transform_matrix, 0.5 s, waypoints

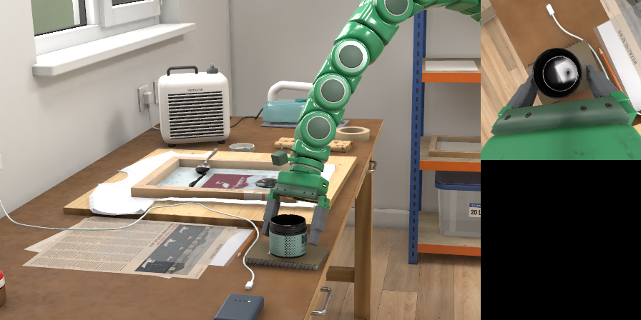R 603 572 49, 16 48 -87, 95 -31 0, 94. Camera 314 1990 587, 25 -93 -26, -97 -25 -3
matrix: 0.273 0.949 0.156 0.603 0.821 -0.315 0.476 0.572 0.501 -0.002 -0.865 0.049; gripper: 0.094

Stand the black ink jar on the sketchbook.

matrix: 0.286 0.945 0.161 0.592 0.820 -0.328 0.469 0.538 0.496 -0.002 -0.868 0.133
